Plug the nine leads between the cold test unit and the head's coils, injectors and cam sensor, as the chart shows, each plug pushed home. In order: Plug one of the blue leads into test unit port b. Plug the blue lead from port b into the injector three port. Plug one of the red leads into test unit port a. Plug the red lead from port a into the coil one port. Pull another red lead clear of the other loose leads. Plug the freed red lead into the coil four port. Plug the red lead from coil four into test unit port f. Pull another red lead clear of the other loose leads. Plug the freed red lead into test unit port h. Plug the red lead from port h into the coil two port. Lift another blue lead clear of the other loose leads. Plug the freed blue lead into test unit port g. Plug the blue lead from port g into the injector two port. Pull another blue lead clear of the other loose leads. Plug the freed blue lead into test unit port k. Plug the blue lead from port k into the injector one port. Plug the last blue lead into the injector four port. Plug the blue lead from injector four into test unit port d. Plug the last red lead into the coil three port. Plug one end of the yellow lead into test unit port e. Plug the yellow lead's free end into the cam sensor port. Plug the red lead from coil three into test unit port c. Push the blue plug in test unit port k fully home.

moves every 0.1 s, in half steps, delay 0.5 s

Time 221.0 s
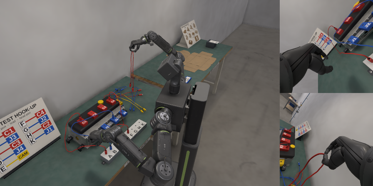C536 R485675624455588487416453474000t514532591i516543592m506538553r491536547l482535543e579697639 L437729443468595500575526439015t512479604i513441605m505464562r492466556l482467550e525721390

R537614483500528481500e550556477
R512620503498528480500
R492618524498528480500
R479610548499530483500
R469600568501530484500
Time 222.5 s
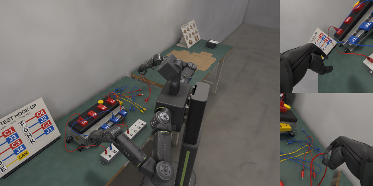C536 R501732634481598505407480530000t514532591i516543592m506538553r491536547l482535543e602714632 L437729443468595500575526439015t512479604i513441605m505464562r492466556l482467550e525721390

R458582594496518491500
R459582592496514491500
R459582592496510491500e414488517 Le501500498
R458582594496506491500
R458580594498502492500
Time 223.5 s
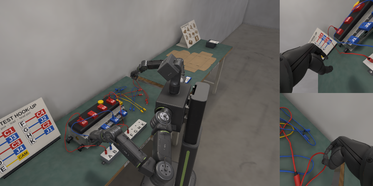C536 R485765670497600501415497552000t514532591i516543592m506538553r491536547l482535543e578709640 L437729443468595500575526439015t512479604i513441605m505464562r492466556l482467550e525721390

R482532541t501508494i501495495m500500502r500500501l500500501
Rt500495498i499507499m499499505r500499505l501499505
R496504507502500501500t500487500i498516500m499500507l500499504
Rt500484502i498517501m500500508r500499506l501499505
Rt500489502m500500505l500499503
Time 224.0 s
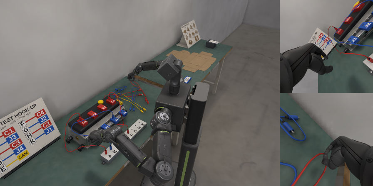C536 R477782689500600499415501552000t514532591i516543592m506538553r491536547l482535543e554714640 L437729443468595500575526439015t512479604i513441605m505464562r492466556l482467550e525721390

R500498500t500496499i500504500r500499503
Rl500500501
hold
hold
R501494498
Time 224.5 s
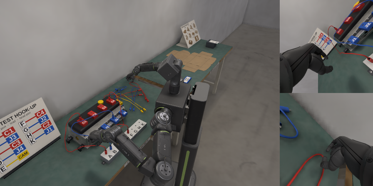C536 R475786693500600500415500553016t514519591i514559592m505537561r491534553l482533548e551717639 L437729443468595500575526439015t512479604i513441605m505464562r492466556l482467550e525721390

R501478498
R503458499
R503436499
R503424499
R501424498
R501432498
R503452499
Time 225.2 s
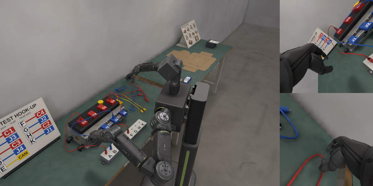C536 R475784693500600500415500553019t514517590i514561592m505537562r491534555l482533550e552715639 L437729443468595500575526439015t512479604i513441605m505464562r492466556l482467550e525721390

hold
hold
hold
hold
hold
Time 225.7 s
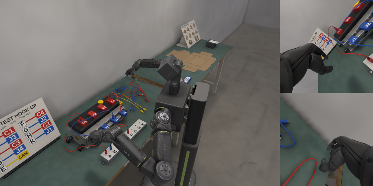C536 R475770693500600500415500553019t514517590i514561592m505537562r491534555l482533550e555710640 L437729443468595500575526439015t512479604i513441605m505464562r492466556l482467550e525721390

Rt500499503i499503504
Rt500491511i498511511
Rt501481513i498521512
Rt501477509i500522506
Rt500482503i501514501
Rt498491500i501506500
Rt498496499
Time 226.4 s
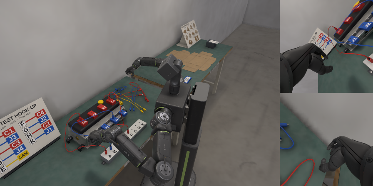C536 R475768693500600500415500553024t514515595i513566597m505537562r491534555l482533550e555710640 L437729443468595500575526439015t512479604i513441605m505464562r492466556l482467550e525721390

hold
hold
R507476493497494505500t500507501i500498501e513488498
R516456482494486510500t500513501i500492501
R533442459486476515500t500516501i500489501
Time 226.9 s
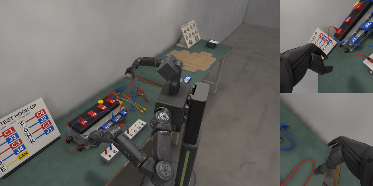C536 R475768693500600500415500553059t513491604i513589604m505537562r491534555l482533550e555710640 L437729443468595500575526439015t512479604i513441605m505464562r492466556l482467550e525721390

R549444436481470519500t500514500i500488500
R563454414477466518500t500514500i500492499
R573468402475464517500t500514500i500492499
R578482393472464515500t500507500i500488500
R579494389469464512500t500503500i500488500
